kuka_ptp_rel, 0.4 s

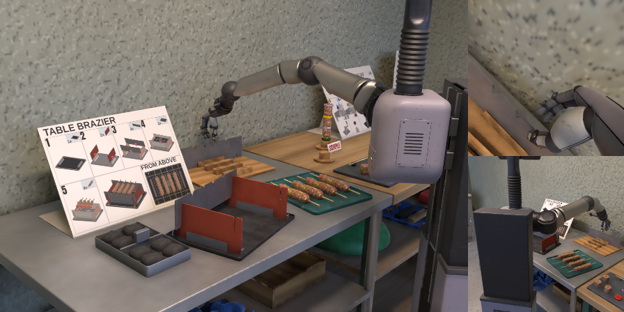R joints 117 46 16 50 -63 -35 41, 596 -527 113, 0 0 -100, 71 -70 0, 22, tips 13 22 104, 20 57 105, 5 56 105, -8 34 55. Torso joints 785. Base. Camera 375 1358 641, 7 -95 -30, -100 -8 2

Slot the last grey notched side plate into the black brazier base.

PTP_REL {A1 -1.30, A2 -0.13, A3 0.18, A4 -0.43, A5 0.21, A6 0.79, A7 0.22}
GRIP(22.3)
